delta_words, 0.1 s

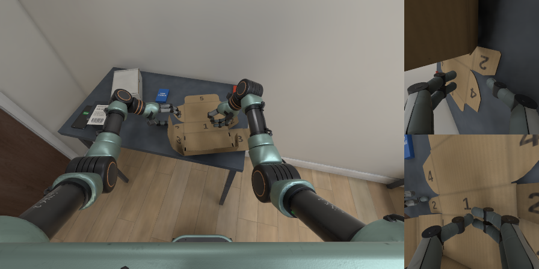R 54 617 494, -47 88 10, 88 47 0, 0, tips 0 -5 138, 12 8 142, -12 7 142. L -135 623 523, 75 64 17, -63 77 -14, 54, tips 0 36 145, 12 -35 147, -12 -35 147. Base. Head 0 55. Camera 1444, 0 82 57, 100 0 0

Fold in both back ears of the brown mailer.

R up 3 near 3 tipaway 8 ccw 13 open 29t500482507i500515505m500515505 L left 13 up 4 away 10 ccw 3 tipright 1 open 2t500502500i500499500m500499500 B500500500 E500500
